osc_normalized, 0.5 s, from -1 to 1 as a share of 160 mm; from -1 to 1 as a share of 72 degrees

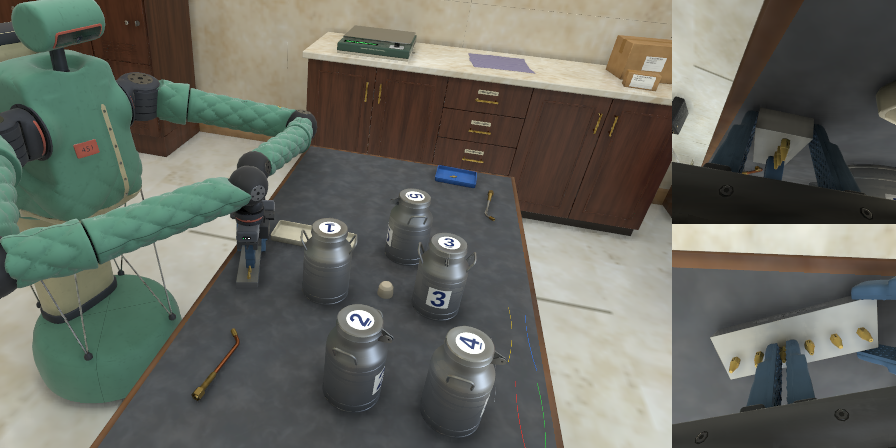R 765 -109 835, 0 0 -100, -49 87 0, 7. L 719 -40 819, 31 -52 -79, 86 51 0, 50. Base. Camera 1339 -890 1563, -35 77 -54, 89 45 7

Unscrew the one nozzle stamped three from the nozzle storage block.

[0.000, 0.000, 0.000, 0.000, 0.000, 0.235, 1.00, 0.000, 0.000, 0.000, 0.000, 0.000, 0.000, 0.28, 0.000, 0.000, 0.000]
